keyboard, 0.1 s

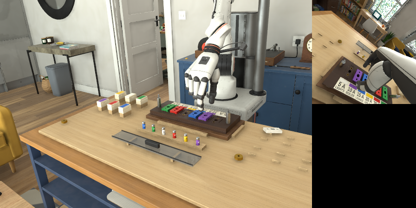R 169 405 983, -1 100 0, -62 0 -79, 39, tips 21 24 177, 21 108 178, 9 61 105, -14 57 93, -31 56 85. Base. Camera 1358, -3 37 93, 100 7 0

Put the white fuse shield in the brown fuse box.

> d4 r2 s1 e1 index 0 1 0
